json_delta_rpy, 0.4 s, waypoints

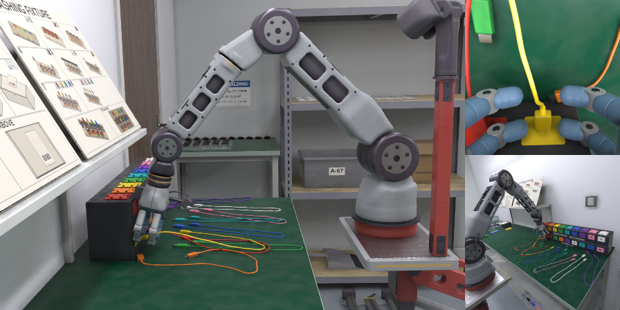R 902 70 36, 25 0 -97, 2 100 1, 33, tips 19 -25 131, 18 24 131, -18 22 131, -18 -23 131. Base. Camera 656 1373 476, 2 -99 -17, -100 -1 -2

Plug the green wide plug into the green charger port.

{"arm": {"position": {"x": -14.0, "y": -0.2, "z": 8.0}, "rotation": {"roll": 0.0, "pitch": 0.1, "yaw": 0.5}, "grip": 0.27, "thumb": {"thumb_x": 0.0, "thumb_y": 0.1, "thumb_z": -0.6}, "index": {"index_x": 0.0, "index_y": 1.1, "index_z": -0.1}, "middle": {"middle_x": 0.0, "middle_y": 1.5, "middle_z": 0.0}, "ring": {"ring_x": 0.0, "ring_y": -1.3, "ring_z": 0.0}}, "base": {"forward": -0.4, "left": 0.2, "turn_left": 0.0}}
